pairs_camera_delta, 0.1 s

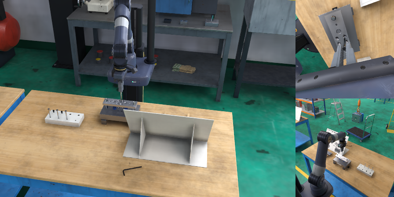R -146 -53 1736, -2 83 56, -17 55 -82, 10. Base. Camera 1969, 2 -83 -56

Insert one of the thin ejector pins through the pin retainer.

position x=+1 y=+11 z=+8 rotation rx=+0.1 ry=+0.0 rz=+0.0 grip=-10
